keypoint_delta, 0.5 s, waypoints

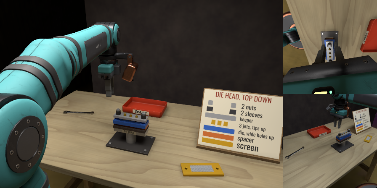R -126 299 755, -1 100 0, 13 0 99, 26. Base. Camera 519, 0 38 93, 100 0 0

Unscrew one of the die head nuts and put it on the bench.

R537546479473500515528500486 B500500500
